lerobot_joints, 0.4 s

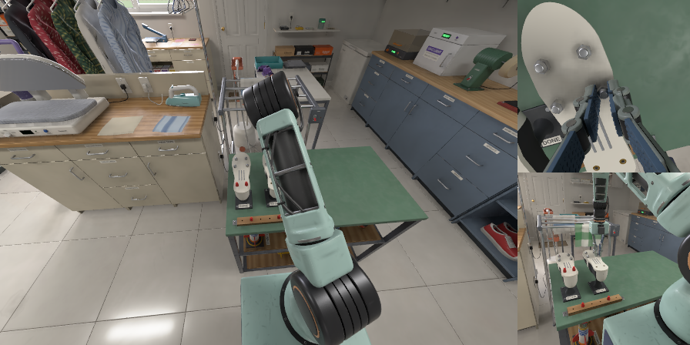R joints -17 52 -34 80 31 57 161, 615 -33 173, 0 0 -100, -7 -100 0, 13. Torso joints 427. Base. Camera -1 128 782, 67 -6 -74, -9 -100 0
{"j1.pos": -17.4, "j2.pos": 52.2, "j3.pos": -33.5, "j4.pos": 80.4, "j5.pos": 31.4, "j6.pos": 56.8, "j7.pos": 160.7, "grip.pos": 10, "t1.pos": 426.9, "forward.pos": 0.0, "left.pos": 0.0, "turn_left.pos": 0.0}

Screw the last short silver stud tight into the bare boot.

{"j1.pos": -17.5, "j2.pos": 52.2, "j3.pos": -33.6, "j4.pos": 80.4, "j5.pos": 31.5, "j6.pos": 56.8, "j7.pos": 161.4, "grip.pos": 17, "t1.pos": 426.8, "forward.pos": -0.1, "left.pos": -0.2, "turn_left.pos": 0.0}
